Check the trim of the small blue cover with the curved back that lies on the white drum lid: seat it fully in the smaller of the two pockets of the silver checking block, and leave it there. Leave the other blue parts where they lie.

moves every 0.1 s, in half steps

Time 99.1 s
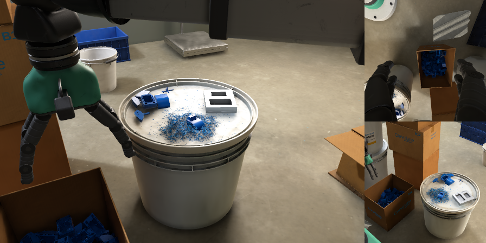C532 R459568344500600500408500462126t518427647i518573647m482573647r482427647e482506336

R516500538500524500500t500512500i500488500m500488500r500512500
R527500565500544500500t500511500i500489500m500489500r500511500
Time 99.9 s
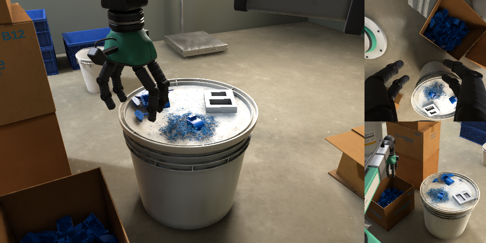C532 R475568384500600499413500549081t518448647i518545647m482545647r482455647e496506371

R549500621501580498500t500509500i500488500m500488500r500512500
R550500620503580500500t500509500i500488500m500488500r500512500
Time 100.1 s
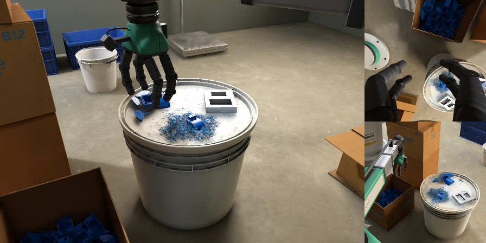C532 R480568398500600499432501573069t518453647i518538647m482538647r482462647e500506383

R550500620503580500500t500509500i500495500m500495500r500505500
R550500620501580498500t500511500i500496500m500496500r500504500
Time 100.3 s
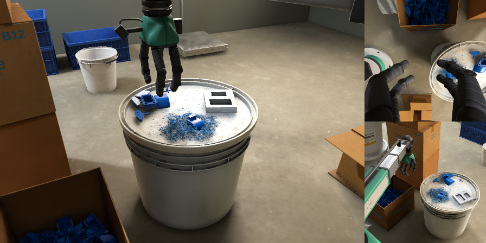C532 R487568414500600500465500593056t518461647i518532647m482532647r482468647e504506394

R549500621500580500500t500504500
R549500621500580500500t500508498i500484496m500484496r500516496
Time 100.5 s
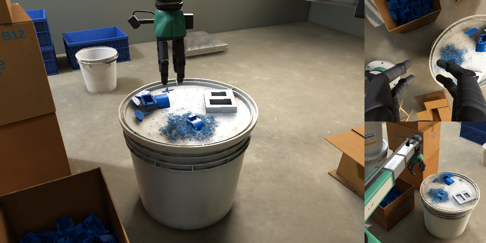C532 R493568428499600499495501600050t518465647i518530647m482530647r482470647e509506407

R549500621501580498500t500504500i500499500m500499500r500501500
R547500620501580498500t500509499i500490498m500490498r500510498
